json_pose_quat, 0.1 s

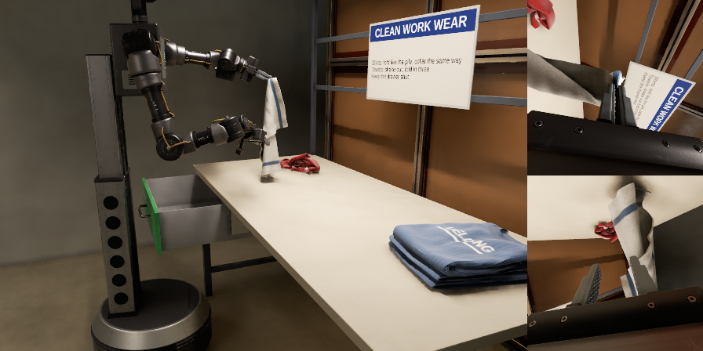R 536 -113 1032, 55 70 -45, -79 62 0, 44. L 601 89 1300, 91 0 -41, 41 0 91, 4. Base. Camera 261 -1898 1340, 15 96 -24, 99 -16 -1
{"right": {"position": [0.536, -0.113, 1.032], "rotation": [0.472, -0.372, 0.766, 0.228], "gripper": 0.044}, "left": {"position": [0.601, 0.089, 1.300], "rotation": [0.383, 0.593, 0.596, 0.384], "gripper": 0.004}, "base": [0.000, 0.000, 0.000]}

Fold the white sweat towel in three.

{"left": {"rotation": [0.384, 0.592, 0.597, 0.383], "gripper": 0.000}}
